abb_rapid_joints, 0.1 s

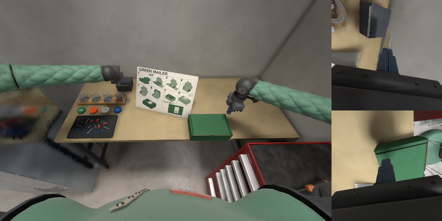R joints 47 71 -67 119 69 -80 -42, 606 -412 148, 0 0 -100, -100 3 0, 0. L joints 85 52 -109 104 26 -49 -6, 897 287 219, 76 -1 -65, 65 -1 76, 0. Torso joints 887. Base. Head -2 52. Camera 139 -5 789, 61 -2 -79, -4 -100 0
T_ROB_R: MoveAbsJ [47.3,71.1,-67.2,118.7,69.4,-80.1,-41.9], vmax, fine, tool0;
T_ROB_R: g_MoveTo 0.0;
T_ROB_L: MoveAbsJ [85.5,51.9,-109.3,104.3,25.9,-48.7,-5.8], vmax, fine, tool0;
T_ROB_L: g_MoveTo 0.0;
Set_torso [887.1];
Set_base [0.0,0.0,0.0];
Set_head [-2.0,52.0];

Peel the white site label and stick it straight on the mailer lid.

T_ROB_R: MoveAbsJ [47.2,71.0,-67.3,118.5,69.3,-80.0,-42.0], vmax, fine, tool0;
T_ROB_R: g_MoveTo 0.2;
T_ROB_L: MoveAbsJ [83.9,55.7,-108.9,114.4,16.6,-54.9,0.6], vmax, fine, tool0;
T_ROB_L: g_MoveTo 0.1;
Set_torso [888.2];
Set_base [0.1,0.0,0.0];
